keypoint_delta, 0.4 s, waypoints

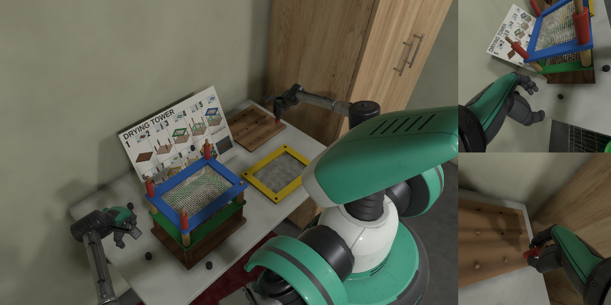R 230 1067 1273, -1 100 1, -12 -1 99, 15, tips 15 33 124, 24 62 125, 6 63 125, -10 41 61, -21 40 56. L -277 947 596, -1 100 0, -18 -1 -98, 46, tips 15 -16 124, 24 -77 125, 6 -77 125, -10 -40 65, -21 -39 59. Base. Camera 1139, 1 71 70, 100 -2 0

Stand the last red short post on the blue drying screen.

R473451422501499512500499482t500513496i499494498m499492497r500501496l500500497 L501500500499500496499499505t499500500m500500500r500500500l500500498 B500500500
